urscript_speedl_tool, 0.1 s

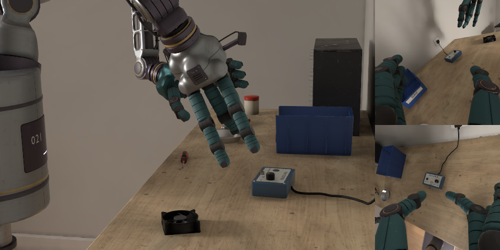R 108 317 1446, 50 80 32, 0 37 -93, 59, tips 0 -50 231, 37 162 208, 0 37 233, -37 162 208. L 65 344 1898, 61 14 -78, -74 43 -51, 202, tips 0 120 232, 37 -117 234, 0 -117 234, -37 -117 234. Camera 542, -1 23 97, 100 3 0

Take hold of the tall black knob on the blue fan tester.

speedl(in_tool([0.066, -0.082, 0.100, -0.23, -0.17, 0.28]), a=5) # right
rq_move(191) # right
set_thumb([0.000, 0.048, -0.018]) # right
set_index([0.000, -0.046, 0.035]) # right
set_middle([0.000, -0.119, -0.024]) # right
set_ring([0.000, -0.046, 0.035]) # right
speedl(in_tool([0.000, 0.000, -0.001, 0.00, 0.00, 0.00]), a=5) # left
rq_move(0) # left
set_thumb([0.000, 0.000, 0.000]) # left
set_index([0.000, 0.000, 0.000]) # left
set_middle([0.000, 0.000, 0.000]) # left
set_ring([0.000, 0.000, 0.000]) # left
